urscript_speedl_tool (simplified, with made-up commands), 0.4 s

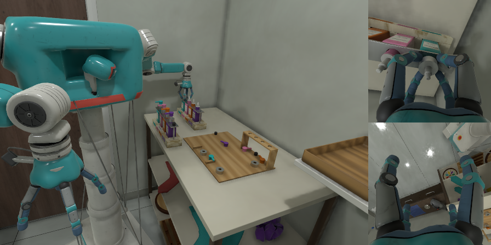R -228 328 308, 0 100 0, 75 0 66, 126, tips 0 -73 123, 72 0 123, 0 72 123, -72 0 123. L 28 405 1399, -1 100 0, -98 -1 19, 38, tips 0 26 123, 26 0 123, 0 -25 123, -25 0 122. Base. Camera 542, 2 40 92, 100 -4 0

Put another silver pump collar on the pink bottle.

right: speedl(in_tool([0.000, 0.000, 0.000, 0.00, 0.00, 0.00]), a=5)
right: rq_move(0)
right: set_thumb([0.000, 0.000, 0.000])
right: set_index([0.000, 0.000, 0.000])
right: set_middle([0.000, 0.000, 0.000])
right: set_ring([0.000, 0.000, 0.000])
left: speedl(in_tool([0.034, -0.011, -0.133, 0.00, 0.00, 0.00]), a=5)
left: rq_move(159)
left: set_thumb([0.000, 0.002, 0.003])
left: set_index([0.000, 0.000, 0.000])
left: set_middle([0.000, 0.000, 0.000])
left: set_ring([-0.002, 0.000, 0.003])
set_base([0.000, 0.000, 0.000])
